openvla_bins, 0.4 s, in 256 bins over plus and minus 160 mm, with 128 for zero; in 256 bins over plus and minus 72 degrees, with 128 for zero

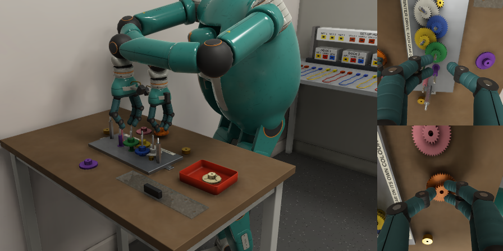R -99 5 1314, 1 93 36, 67 -27 69, 10, tips 0 -14 146, 12 14 147, -12 13 146. L -190 -9 1155, 1 94 35, -67 27 -69, 21, tips 0 19 146, 12 -18 147, -12 -18 146. Base. Camera 506, 0 -94 -35

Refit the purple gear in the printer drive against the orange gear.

105 101 90 128 128 128 0 128 128 128 128 128 128 128 128 128 89 143 104 128 128 128 42 128 128 128 128 128 128 128 128 128 128 128 128
